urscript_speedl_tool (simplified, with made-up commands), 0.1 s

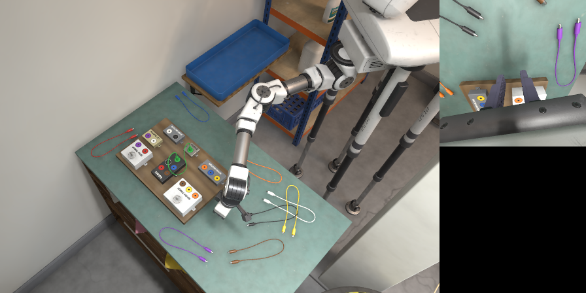R 38 1266 533, -15 98 10, -55 0 -83, 28. Base. Camera 1385, 2 84 54, 100 -2 0

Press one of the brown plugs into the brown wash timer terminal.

speedl(in_tool([0.189, 0.180, 0.056, -0.30, -0.38, -1.25]), a=5)
rq_move(191)
set_base([0.000, 0.000, 0.00])
